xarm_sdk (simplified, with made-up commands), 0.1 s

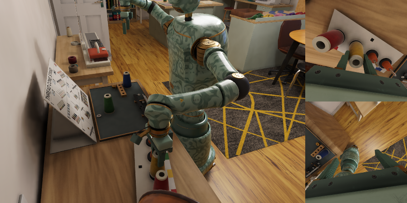R 360 -384 295, 0 0 -100, -34 -94 0, 110. L 426 601 108, 0 0 -100, 14 -99 0, 40. Base. Camera 581 1083 666, -23 -81 -54, -96 26 1
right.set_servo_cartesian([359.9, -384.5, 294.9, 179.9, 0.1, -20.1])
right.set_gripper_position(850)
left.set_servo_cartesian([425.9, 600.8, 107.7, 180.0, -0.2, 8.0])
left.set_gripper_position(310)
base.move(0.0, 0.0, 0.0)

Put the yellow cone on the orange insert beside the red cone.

right.set_servo_cartesian([359.8, -384.6, 294.9, 179.9, 0.1, -20.1])
left.set_servo_cartesian([425.4, 601.0, 105.5, 179.9, -0.3, 8.0])
left.set_gripper_position(234)
base.move(0.0, -0.1, 0.0)
